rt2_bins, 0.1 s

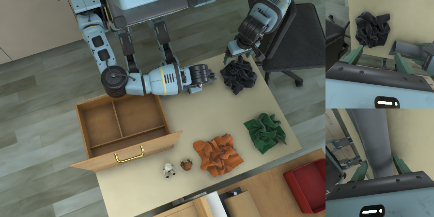R 428 60 838, -32 0 -95, 95 0 -32, 72. L 447 264 958, 0 1 -100, 0 -100 -1, 90. Base. Camera 902 -242 2017, -31 13 -94, 35 94 1

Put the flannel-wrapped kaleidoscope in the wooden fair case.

0 127 128 126 128 128 128 88 128 128 128 128 128 128 46 128 128 128
